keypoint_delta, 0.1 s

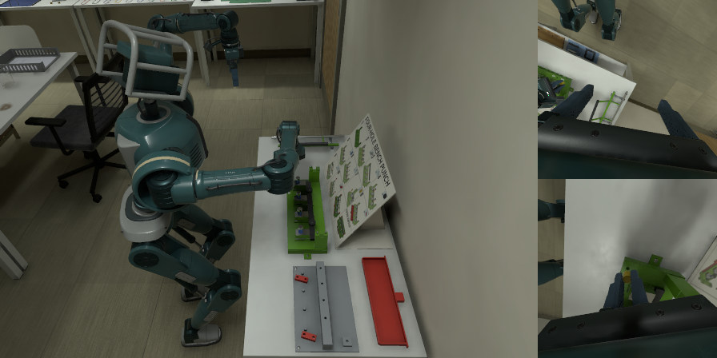R 41 940 1059, -1 100 0, 88 1 48, 13. L -162 651 1318, 0 100 0, -19 0 98, 110. Base. Camera 1007, -3 67 74, 100 4 0

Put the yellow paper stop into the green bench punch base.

R500509500504500502496500498 L500500500 B500500500
